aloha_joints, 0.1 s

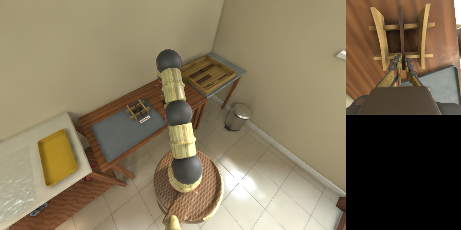R joints 45 55 -1 86 0 40 83, 521 -486 73, -1 0 -100, -79 61 1, 9. Torso joints 234. Base. Camera 19 125 965, 32 -47 -82, -83 -56 0
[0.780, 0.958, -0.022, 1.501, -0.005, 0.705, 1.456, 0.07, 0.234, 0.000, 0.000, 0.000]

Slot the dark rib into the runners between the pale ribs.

[0.779, 0.967, -0.019, 1.496, -0.009, 0.698, 1.460, 0.01, 0.234, 0.000, 0.000, 0.000]
